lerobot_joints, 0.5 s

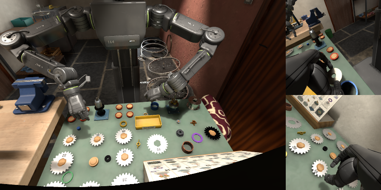R joints 65 64 -90 121 40 -48 61, 470 -184 931, -3 12 -99, 97 26 1, 10, tips 13 23 105, 13 55 105, 5 37 62, -9 34 55, -18 33 50. L joints 69 55 -101 107 114 -54 -52, 345 144 890, -34 2 -94, 6 100 0, 20, tips 14 -16 91, 14 -61 92, 5 -37 57, -8 -35 50, -18 -33 45. Torso joints 790. Base. Camera 886 24 1404, -74 9 -66, 12 99 0
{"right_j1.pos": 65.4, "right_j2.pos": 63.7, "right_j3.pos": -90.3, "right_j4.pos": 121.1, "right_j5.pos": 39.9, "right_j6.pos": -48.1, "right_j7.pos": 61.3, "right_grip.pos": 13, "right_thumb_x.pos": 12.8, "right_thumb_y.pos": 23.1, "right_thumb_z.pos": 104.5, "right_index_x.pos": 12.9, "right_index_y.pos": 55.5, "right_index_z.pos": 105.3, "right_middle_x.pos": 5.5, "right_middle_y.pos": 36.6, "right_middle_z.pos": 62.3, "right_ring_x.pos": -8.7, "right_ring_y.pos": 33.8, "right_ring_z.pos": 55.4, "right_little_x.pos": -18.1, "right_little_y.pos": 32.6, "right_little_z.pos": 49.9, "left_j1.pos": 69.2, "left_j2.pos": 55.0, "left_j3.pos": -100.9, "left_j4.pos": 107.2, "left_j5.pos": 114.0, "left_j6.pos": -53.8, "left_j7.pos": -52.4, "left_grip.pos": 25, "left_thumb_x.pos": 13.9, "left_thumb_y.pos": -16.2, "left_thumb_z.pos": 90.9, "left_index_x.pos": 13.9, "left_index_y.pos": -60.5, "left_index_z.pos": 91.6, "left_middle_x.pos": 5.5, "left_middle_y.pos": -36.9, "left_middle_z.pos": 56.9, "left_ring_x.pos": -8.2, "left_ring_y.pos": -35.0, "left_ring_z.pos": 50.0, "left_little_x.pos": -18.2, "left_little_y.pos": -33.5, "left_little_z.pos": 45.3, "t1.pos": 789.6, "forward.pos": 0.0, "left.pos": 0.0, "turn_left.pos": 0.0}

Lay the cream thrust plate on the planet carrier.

{"right_j1.pos": 65.4, "right_j2.pos": 63.6, "right_j3.pos": -90.3, "right_j4.pos": 121.1, "right_j5.pos": 40.0, "right_j6.pos": -48.2, "right_j7.pos": 61.3, "right_grip.pos": 13, "right_thumb_x.pos": 13.0, "right_thumb_y.pos": 23.0, "right_thumb_z.pos": 104.5, "right_index_x.pos": 12.9, "right_index_y.pos": 55.9, "right_index_z.pos": 105.3, "right_middle_x.pos": 5.4, "right_middle_y.pos": 36.8, "right_middle_z.pos": 61.8, "right_ring_x.pos": -8.8, "right_ring_y.pos": 33.8, "right_ring_z.pos": 54.9, "right_little_x.pos": -17.4, "right_little_y.pos": 32.6, "right_little_z.pos": 49.3, "left_j1.pos": 73.0, "left_j2.pos": 72.4, "left_j3.pos": -98.7, "left_j4.pos": 117.0, "left_j5.pos": 114.5, "left_j6.pos": -47.7, "left_j7.pos": -38.5, "left_grip.pos": 6, "left_thumb_x.pos": 13.8, "left_thumb_y.pos": -19.6, "left_thumb_z.pos": 89.8, "left_index_x.pos": 14.8, "left_index_y.pos": -55.0, "left_index_z.pos": 90.4, "left_middle_x.pos": 5.5, "left_middle_y.pos": -36.9, "left_middle_z.pos": 55.4, "left_ring_x.pos": -8.2, "left_ring_y.pos": -35.5, "left_ring_z.pos": 48.7, "left_little_x.pos": -18.2, "left_little_y.pos": -34.5, "left_little_z.pos": 44.3, "t1.pos": 789.5, "forward.pos": -0.1, "left.pos": 0.2, "turn_left.pos": 0.0}
